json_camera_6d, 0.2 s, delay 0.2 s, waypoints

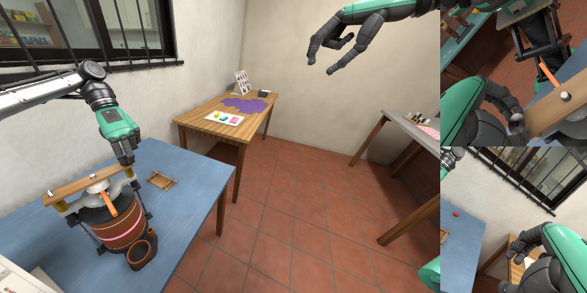R 234 -190 335, -32 65 69, -74 -63 25, 30, tips 15 24 124, 24 69 126, 6 69 125, -10 40 66, -22 39 59. L -270 33 414, -4 82 57, -73 -41 54, 21, tips 17 -27 124, 24 -64 126, 6 -63 125, -10 -43 56, -22 -42 51. Base. Head -19 27. Camera 570, 4 -83 -56
{"right": {"position": [0.234, -0.190, 0.335], "rotation": [-0.593, 0.431, -0.680, -0.739, -0.626, 0.248], "gripper": 0.030, "thumb": [0.015, 0.024, 0.124], "index": [0.024, 0.069, 0.126], "middle": [0.006, 0.069, 0.125], "ring": [-0.010, 0.040, 0.066], "little": [-0.022, 0.039, 0.059]}, "left": {"position": [-0.270, 0.033, 0.414], "rotation": [-0.677, 0.394, -0.622, -0.735, -0.410, 0.540], "gripper": 0.021, "thumb": [0.017, -0.027, 0.124], "index": [0.024, -0.064, 0.126], "middle": [0.006, -0.063, 0.125], "ring": [-0.010, -0.043, 0.056], "little": [-0.022, -0.042, 0.051]}, "base": [0.000, 0.000, 0.000], "head": [-0.327, 0.474]}

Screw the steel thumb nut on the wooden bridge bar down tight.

{"right": {"position": [0.235, -0.190, 0.334], "rotation": [-0.593, 0.428, -0.682, -0.740, -0.624, 0.252], "gripper": 0.031, "thumb": [0.015, 0.024, 0.124], "index": [0.023, 0.070, 0.126], "middle": [0.006, 0.069, 0.125], "ring": [-0.010, 0.039, 0.064], "little": [-0.021, 0.039, 0.059]}, "left": {"position": [-0.270, 0.032, 0.414], "rotation": [-0.653, 0.407, -0.639, -0.756, -0.398, 0.520], "gripper": 0.022, "thumb": [0.016, -0.026, 0.124], "index": [0.024, -0.065, 0.125], "middle": [0.006, -0.063, 0.125], "ring": [-0.010, -0.043, 0.056], "little": [-0.022, -0.042, 0.051]}, "base": [0.000, 0.000, 0.000], "head": [-0.320, 0.477]}
